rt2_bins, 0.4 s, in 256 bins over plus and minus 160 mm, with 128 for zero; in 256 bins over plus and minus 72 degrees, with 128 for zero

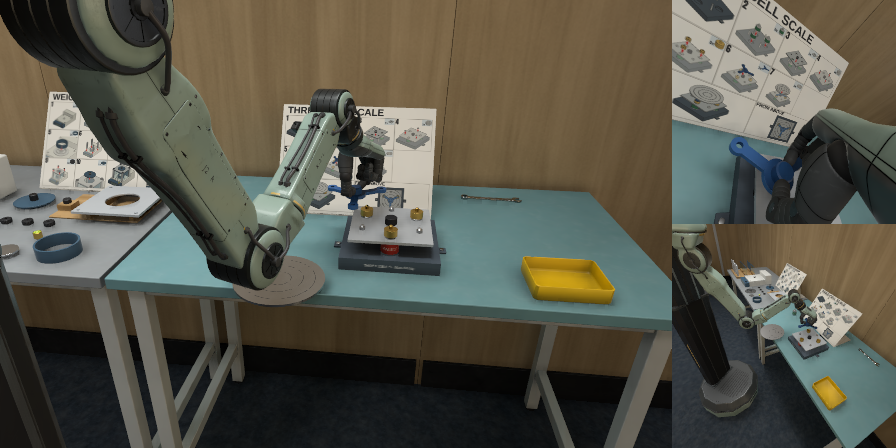R 609 335 977, 4 2 -100, 91 42 4, 11, tips 23 35 129, 24 76 130, 8 54 76, -14 52 67. Base. Camera 19 -536 1405, 47 77 -44, 86 -52 0

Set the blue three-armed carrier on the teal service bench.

0 88 192 128 128 128 129 255 128 128 128 128 128 128 128 128 128 128 128 128 128 128 128
